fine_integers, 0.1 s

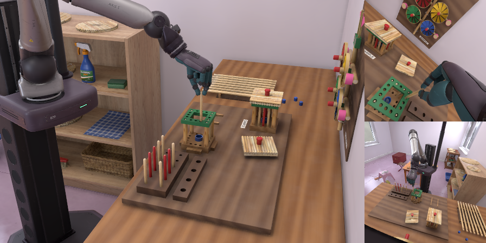R 549 246 229, 8 3 -100, 88 46 8, 0, tips 15 37 125, 16 56 126, 6 44 64, -10 41 58, -22 41 52. Base. Camera 1224 -633 684, -58 68 -45, 76 65 0
54871,24627,22874,16005,26387,1027,0,1511,3748,12451,1600,5557,12597,624,4420,6446,-1033,4147,5775,-2179,4131,5230,0,0,0

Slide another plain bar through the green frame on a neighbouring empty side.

54841,24598,22192,16014,26384,1024,0,1593,4650,12179,1716,4745,12288,620,4411,6421,-1050,4165,5765,-2134,4089,5247,-16,12,0
